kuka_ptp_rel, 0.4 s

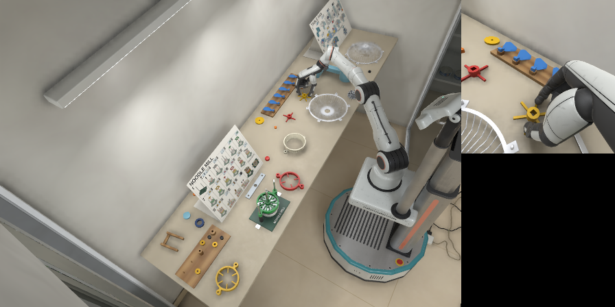R joints 46 55 47 16 93 -87, 672 -376 28, -8 37 -92, 98 21 0, 25, tips 22 34 177, 22 99 178, 9 62 105, -14 57 94, -30 56 85. Torso joints 408. Base. Camera 104 1074 1527, 41 -44 -80, -85 -50 -16

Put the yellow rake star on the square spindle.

GRIP(14.1)
SET_thumb({thumb_x 0.2, thumb_y 6.7, thumb_z 0.1})
SET_index({index_x -0.2, index_y -6.4, index_z 0.1})
